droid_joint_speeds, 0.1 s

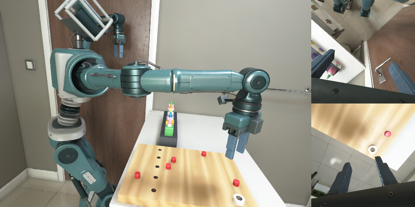R joints 119 76 -118 46 -86 95 -131, 379 -698 212, 0 0 -100, 99 16 0, 48. L joints -17 140 65 115 149 -95 65, 265 147 427, 0 0 -100, 0 100 0, 110. Torso joints 441. Base. Camera -46 -980 479, 45 84 -29, 89 -45 7

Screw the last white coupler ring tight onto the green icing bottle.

[-0.07, -0.06, -0.01, -0.11, 0.06, -0.03, -0.06, 0.57, -0.02, 0.05, 0.00, -0.03, 0.00, 0.01, 0.00, 0.00, 0.000, 0.022, -0.022, 0.02]
